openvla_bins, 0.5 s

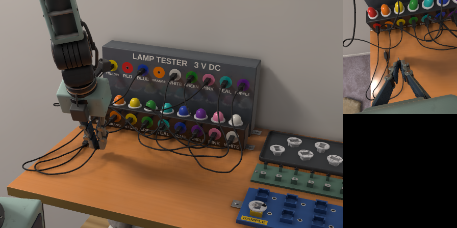R -169 59 1197, 6 64 77, 98 10 -16, 11. Camera 610, 2 -91 -42

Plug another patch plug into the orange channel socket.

142 47 113 127 136 131 0
